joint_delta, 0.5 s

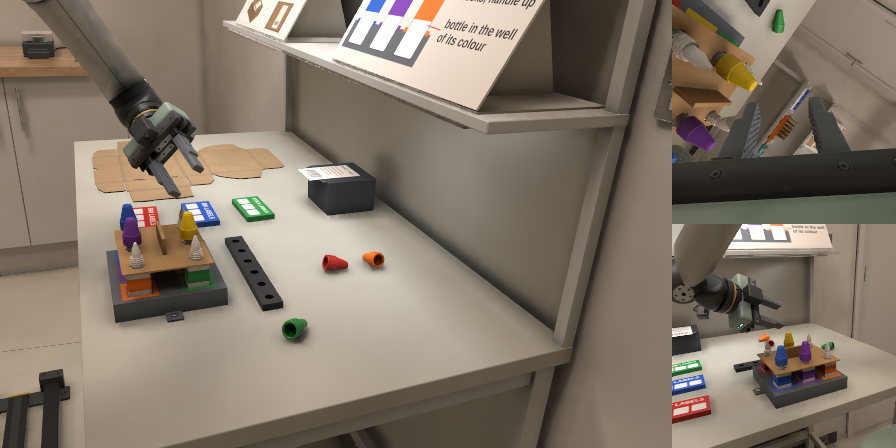R joints -50 32 0 106 -49 92 20, 420 187 167, 24 -88 -41, 66 -16 74, 44. Torso joints 467. Base. Camera 292 -695 465, 37 84 -39, 92 -38 5

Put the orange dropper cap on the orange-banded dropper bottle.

R554564409357529395833500
